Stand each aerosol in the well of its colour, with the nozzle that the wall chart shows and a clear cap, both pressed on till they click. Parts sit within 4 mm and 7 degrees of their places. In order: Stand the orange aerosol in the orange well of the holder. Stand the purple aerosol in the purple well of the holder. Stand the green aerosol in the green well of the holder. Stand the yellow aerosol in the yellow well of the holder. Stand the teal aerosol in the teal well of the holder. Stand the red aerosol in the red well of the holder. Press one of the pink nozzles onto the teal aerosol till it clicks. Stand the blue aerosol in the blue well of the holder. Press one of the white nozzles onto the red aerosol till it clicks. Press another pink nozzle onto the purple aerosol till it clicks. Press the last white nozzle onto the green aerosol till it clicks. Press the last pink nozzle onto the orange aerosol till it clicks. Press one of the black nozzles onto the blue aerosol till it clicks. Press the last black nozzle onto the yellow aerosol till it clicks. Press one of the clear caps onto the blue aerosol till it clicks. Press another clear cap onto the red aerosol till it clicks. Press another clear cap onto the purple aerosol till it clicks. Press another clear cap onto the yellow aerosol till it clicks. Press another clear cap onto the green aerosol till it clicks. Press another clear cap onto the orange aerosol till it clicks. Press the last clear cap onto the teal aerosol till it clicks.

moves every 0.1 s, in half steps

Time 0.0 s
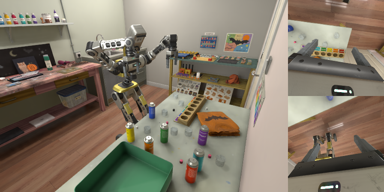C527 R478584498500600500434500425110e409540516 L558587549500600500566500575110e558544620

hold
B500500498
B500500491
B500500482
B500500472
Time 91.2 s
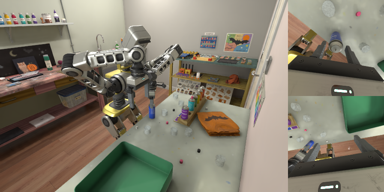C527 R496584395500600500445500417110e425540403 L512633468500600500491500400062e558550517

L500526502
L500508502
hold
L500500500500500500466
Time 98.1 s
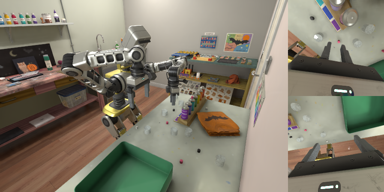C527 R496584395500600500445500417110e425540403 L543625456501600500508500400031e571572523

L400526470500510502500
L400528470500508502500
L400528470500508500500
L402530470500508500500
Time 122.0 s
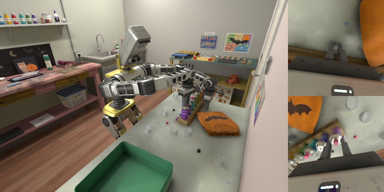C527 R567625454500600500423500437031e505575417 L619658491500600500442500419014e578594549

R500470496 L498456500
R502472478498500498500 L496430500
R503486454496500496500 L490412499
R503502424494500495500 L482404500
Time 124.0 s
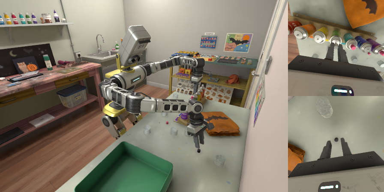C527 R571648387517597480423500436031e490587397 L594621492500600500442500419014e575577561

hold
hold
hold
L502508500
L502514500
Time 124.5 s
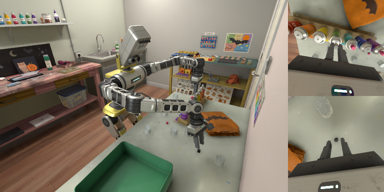C527 R571648387517597480423500436031e490587397 L594622492500600500442500419014e575577561

L502522500
L500528500
L500530500
L500538500
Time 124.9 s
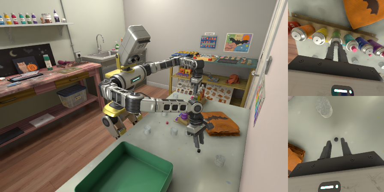C527 R570647387517596480423501436031e490587397 L594624492501600500442500419014e575579561

L500544500
L502548500
L502550500
L500548500
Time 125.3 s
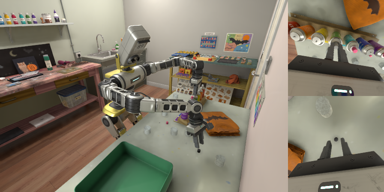C527 R570647387517596480423501436031e490587397 L594625492501600499442500419014e575579561

hold
hold
L500526500
L500506500502500504518
L500502498502500502500
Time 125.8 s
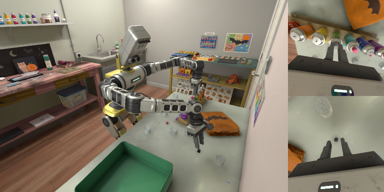C527 R571648387517597480423500436031e490587397 L594626492500600500442500419028e575579561

L500498498
hold
L502496500
L500484500
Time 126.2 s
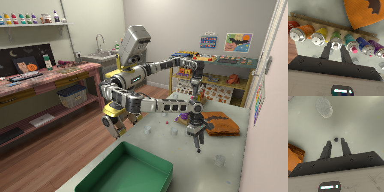C527 R571648387517597480423500436031e490587397 L594625492500600500442500419032e575579561

L496470498
L483468488
L466474475
L444486458
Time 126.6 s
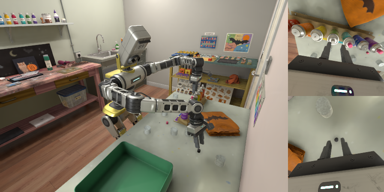C527 R571648387517597480423500436031e490587397 L591620490500600500442500419032e575577558

L427496447e502484460
L419504442e501484452
L419510442e501492448
L421516442e500494444
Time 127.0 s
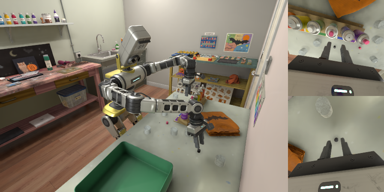C527 R571648387517597480423500436031e490587397 L576619478501600500442501419032e575574548

L423520442
L423526444
L423530446
L425534446
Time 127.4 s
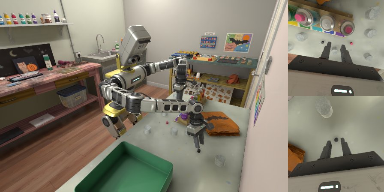C527 R571648387517597480423500436031e490587397 L557625465500600501442501419032e574574534

L427540447
L433548449
L438556454
L449564463
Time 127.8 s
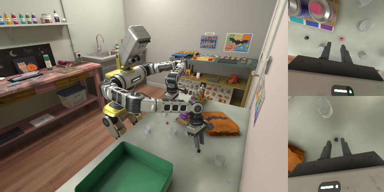C527 R571648387517597480423500436031e490587397 L542635453500600501442501419032e571577519

L464564474
L481554486
L492540495
L498526500
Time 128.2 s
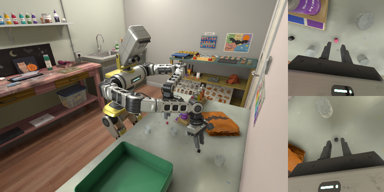C527 R571648387517597480423500436031e490587397 L537647450500600500442500418032e569583513

L500514500
hold
hold
L500500500
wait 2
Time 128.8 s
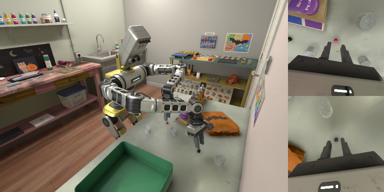C527 R571648387517597480423500436031e490587397 L537649450500600500442500419032e569584513

L502522500
L502542500
L500546500
L500534500
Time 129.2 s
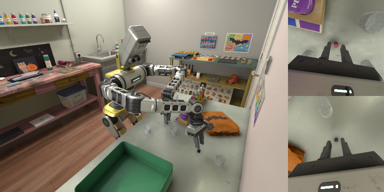C527 R571648387517597480423500436031e490587397 L537656450500600500442500419032e570588513

L500518500
L502506500
hold
L500500500500502500469
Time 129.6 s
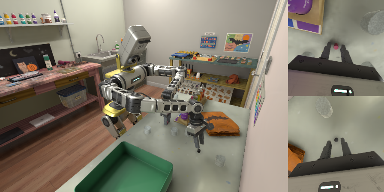C527 R571648387517597480423500436031e490587397 L537658450500600500442500419032e570589512

hold
hold
hold
L500496500
L504478502
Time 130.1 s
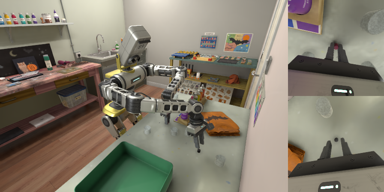C527 R571648387517597480423500436031e490587397 L537658450500600500441500419014e570589512

L507456507
L520432518
L533418529e515452548
L548420543e518454562
